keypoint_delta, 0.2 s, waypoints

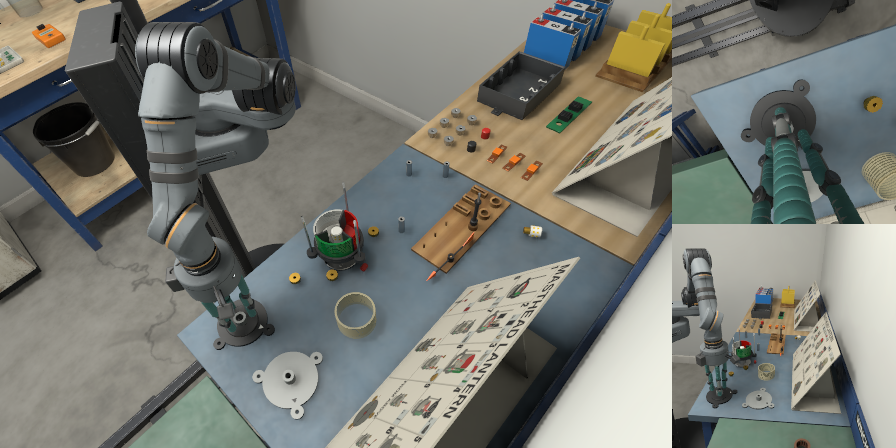R -295 789 407, 0 100 -1, 34 0 94, 40. Base. Camera 1667, -9 78 61, 99 12 0

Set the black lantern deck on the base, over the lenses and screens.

R500512499500500502500500502 B500500500
